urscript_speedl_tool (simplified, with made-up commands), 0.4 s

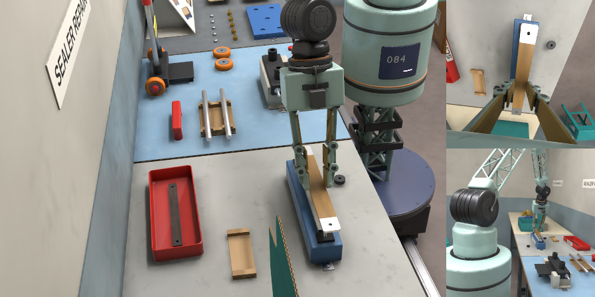R 146 763 907, 3 95 -31, 100 -1 8, 35. Camera 1684, -5 59 80, 100 8 0

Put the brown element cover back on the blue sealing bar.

speedl(in_tool([0.018, -0.014, 0.016, 0.00, 0.00, 0.00]), a=5)
rq_move(220)
